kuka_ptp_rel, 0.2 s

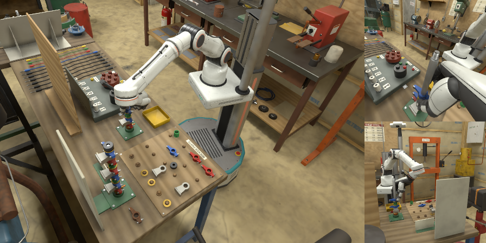R joints -32 50 58 -76 136 128, 632 189 159, 25 -30 -92, -76 -65 0, 25, tips 22 34 177, 22 100 178, 9 62 98, -14 57 87, -31 56 79. Torso joints 502. Base. Camera 755 1105 983, -30 -64 -71, -93 35 8

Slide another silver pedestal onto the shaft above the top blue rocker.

PTP_REL {A1 -0.08, A2 -0.53, A3 -0.42, A4 -1.25, A5 1.64, A6 -1.52}
GRIP(24.4)
SET_index({index_x 0.0, index_y -1.5, index_z 0.1})
SET_middle({middle_x -0.1, middle_y 0.0, middle_z 1.4})
